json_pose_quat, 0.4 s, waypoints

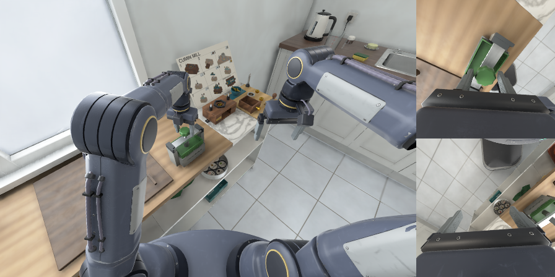R 386 -225 264, 0 0 -100, 0 100 0, 110. L 519 83 152, 0 0 -100, -36 -93 0, 55. Base. Camera 50 -3 643, 66 -2 -76, -2 -100 0
{"right": {"position": [0.386, -0.225, 0.264], "rotation": [0.001, -0.001, -1.000, 0.000], "gripper": 0.110}, "left": {"position": [0.519, 0.083, 0.152], "rotation": [0.000, 0.983, -0.185, -0.001], "gripper": 0.055}, "base": [0.000, 0.000, 0.000]}

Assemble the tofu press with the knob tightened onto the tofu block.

{"right": {"position": [0.386, -0.224, 0.264], "rotation": [0.000, -0.001, -1.000, 0.000]}, "left": {"position": [0.519, 0.084, 0.152], "rotation": [0.000, 0.984, -0.177, -0.001], "gripper": 0.015}}
